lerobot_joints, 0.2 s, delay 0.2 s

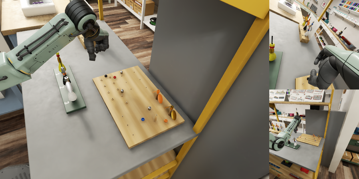R joints 8 28 91 28 -91 -42, 697 20 132, 1 1 -100, 75 66 1, 10, tips 22 36 128, 23 77 130, 8 52 89, -14 48 80. Torso joints 720. Base. Camera 408 -553 570, 48 51 -72, 77 -64 6
{"j1.pos": 8.3, "j2.pos": 27.7, "j3.pos": 90.5, "j4.pos": 27.8, "j5.pos": -91.4, "j6.pos": -41.8, "grip.pos": 8, "thumb_x.pos": 22.1, "thumb_y.pos": 35.8, "thumb_z.pos": 128.4, "index_x.pos": 23.4, "index_y.pos": 77.1, "index_z.pos": 130.4, "middle_x.pos": 8.4, "middle_y.pos": 52.2, "middle_z.pos": 89.1, "ring_x.pos": -13.5, "ring_y.pos": 48.5, "ring_z.pos": 79.7, "t1.pos": 720.2, "forward.pos": 0.0, "left.pos": 0.0, "turn_left.pos": 0.0}

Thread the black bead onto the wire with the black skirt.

{"j1.pos": 11.2, "j2.pos": 31.2, "j3.pos": 72.1, "j4.pos": 32.5, "j5.pos": -82.7, "j6.pos": -57.5, "grip.pos": 8, "thumb_x.pos": 22.2, "thumb_y.pos": 35.6, "thumb_z.pos": 128.4, "index_x.pos": 23.4, "index_y.pos": 77.2, "index_z.pos": 129.9, "middle_x.pos": 8.3, "middle_y.pos": 52.2, "middle_z.pos": 88.6, "ring_x.pos": -13.5, "ring_y.pos": 48.2, "ring_z.pos": 79.2, "t1.pos": 720.2, "forward.pos": 0.1, "left.pos": 0.0, "turn_left.pos": 0.0}
